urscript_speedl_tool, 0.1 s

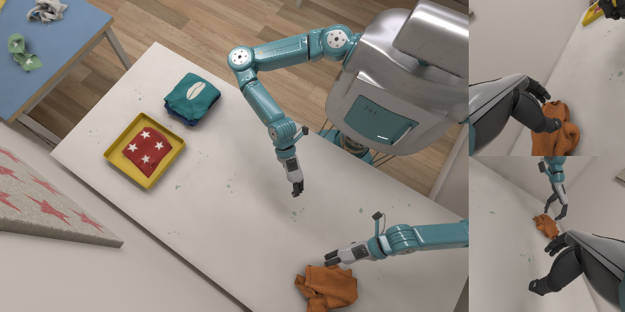R 157 1047 288, 3 100 -9, 28 -9 -96, 70, tips 16 4 124, 21 89 126, 4 90 125. L 287 1059 35, -17 98 -11, 93 20 30, 48, tips 15 -16 124, 21 -78 125, 4 -80 125. Base. Camera 1196, -4 94 35, 100 5 0

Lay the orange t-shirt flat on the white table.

speedl(in_tool([0.000, 0.000, 0.000, 0.00, 0.00, 0.00]), a=5) # right
rq_move(68) # right
set_thumb([0.000, 0.000, 0.000]) # right
set_index([0.000, 0.000, 0.000]) # right
set_middle([0.000, 0.000, 0.000]) # right
speedl(in_tool([-0.065, -0.101, 0.041, 0.08, -0.06, -0.18]), a=5) # left
rq_move(150) # left
set_thumb([0.001, -0.022, 0.000]) # left
set_index([0.000, 0.028, 0.000]) # left
set_middle([0.000, 0.034, 0.000]) # left
set_base([0.000, 0.000, 0.00])
